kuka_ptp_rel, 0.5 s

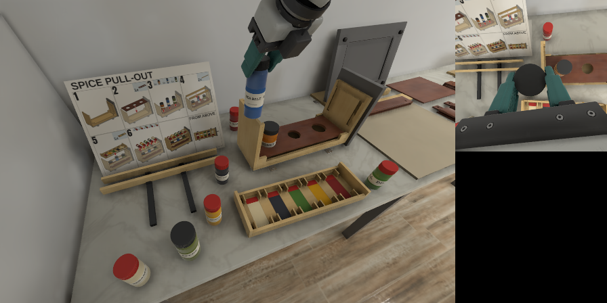R joints 62 105 -75 104 -92 74 39, 861 -25 351, 55 8 -83, 14 -99 0, 43. Torso joints 378. Base. Head -20 46. Camera 518 167 501, 65 -24 -72, -34 -94 0

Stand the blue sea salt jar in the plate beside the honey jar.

PTP_REL {A1 6.14, A2 -1.18, A3 1.72, A4 -14.70, A5 3.80, A6 1.52, A7 -16.75}
GRIP(33.2)
